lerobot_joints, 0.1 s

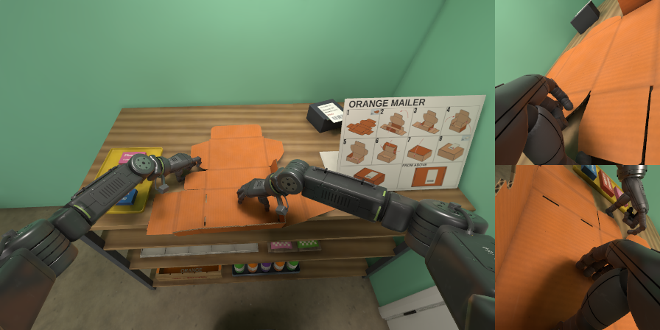R joints 49 34 -76 90 67 -43 -18, 492 -41 14, 1 1 -100, 39 92 2, 75, tips 13 -5 104, 18 83 105, 3 82 105, -11 84 102, -23 83 88. L joints 46 31 -59 56 106 -31 -62, 634 165 9, 21 -23 -95, -63 71 -31, 33, tips 7 -8 91, 13 -70 91, 5 -37 62, -8 -34 56, -18 -33 50. Torso joints 804. Base. Head -3 49. Camera 127 -2 631, 65 -3 -76, -5 -100 0
{"right_j1.pos": 49.3, "right_j2.pos": 33.7, "right_j3.pos": -75.9, "right_j4.pos": 89.8, "right_j5.pos": 67.4, "right_j6.pos": -43.3, "right_j7.pos": -17.9, "right_grip.pos": 93, "right_thumb_x.pos": 12.6, "right_thumb_y.pos": -4.9, "right_thumb_z.pos": 104.3, "right_index_x.pos": 18.0, "right_index_y.pos": 83.2, "right_index_z.pos": 105.0, "right_middle_x.pos": 2.7, "right_middle_y.pos": 81.9, "right_middle_z.pos": 105.1, "right_ring_x.pos": -10.5, "right_ring_y.pos": 83.5, "right_ring_z.pos": 102.1, "right_little_x.pos": -23.2, "right_little_y.pos": 83.1, "right_little_z.pos": 88.4, "left_j1.pos": 46.0, "left_j2.pos": 31.5, "left_j3.pos": -59.4, "left_j4.pos": 56.1, "left_j5.pos": 106.0, "left_j6.pos": -31.2, "left_j7.pos": -61.9, "left_grip.pos": 40, "left_thumb_x.pos": 7.4, "left_thumb_y.pos": -8.1, "left_thumb_z.pos": 90.8, "left_index_x.pos": 12.6, "left_index_y.pos": -69.8, "left_index_z.pos": 91.5, "left_middle_x.pos": 5.1, "left_middle_y.pos": -36.6, "left_middle_z.pos": 62.1, "left_ring_x.pos": -8.4, "left_ring_y.pos": -33.6, "left_ring_z.pos": 55.5, "left_little_x.pos": -17.9, "left_little_y.pos": -32.6, "left_little_z.pos": 50.1, "t1.pos": 804.0, "forward.pos": 0.0, "left.pos": 0.0, "turn_left.pos": 0.0, "pan.pos": -3.0, "tilt.pos": 49.3}

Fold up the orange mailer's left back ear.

{"right_j1.pos": 49.1, "right_j2.pos": 33.0, "right_j3.pos": -76.4, "right_j4.pos": 88.3, "right_j5.pos": 67.6, "right_j6.pos": -43.7, "right_j7.pos": -18.3, "right_grip.pos": 96, "right_thumb_x.pos": 13.5, "right_thumb_y.pos": -3.4, "right_thumb_z.pos": 104.7, "right_index_x.pos": 17.9, "right_index_y.pos": 82.2, "right_index_z.pos": 104.6, "right_middle_x.pos": 1.7, "right_middle_y.pos": 90.9, "right_middle_z.pos": 106.1, "right_ring_x.pos": -10.5, "right_ring_y.pos": 83.7, "right_ring_z.pos": 102.1, "right_little_x.pos": -23.1, "right_little_y.pos": 82.4, "right_little_z.pos": 88.6, "left_j1.pos": 47.2, "left_j2.pos": 35.3, "left_j3.pos": -62.5, "left_j4.pos": 65.1, "left_j5.pos": 105.7, "left_j6.pos": -26.9, "left_j7.pos": -55.8, "left_grip.pos": 39, "left_thumb_x.pos": 14.4, "left_thumb_y.pos": -9.1, "left_thumb_z.pos": 90.8, "left_index_x.pos": 12.4, "left_index_y.pos": -69.3, "left_index_z.pos": 91.7, "left_middle_x.pos": 5.1, "left_middle_y.pos": -36.6, "left_middle_z.pos": 62.2, "left_ring_x.pos": -8.5, "left_ring_y.pos": -33.4, "left_ring_z.pos": 55.5, "left_little_x.pos": -17.7, "left_little_y.pos": -32.6, "left_little_z.pos": 50.2, "t1.pos": 803.0, "forward.pos": 0.1, "left.pos": -0.2, "turn_left.pos": 0.0, "pan.pos": -2.9, "tilt.pos": 49.3}
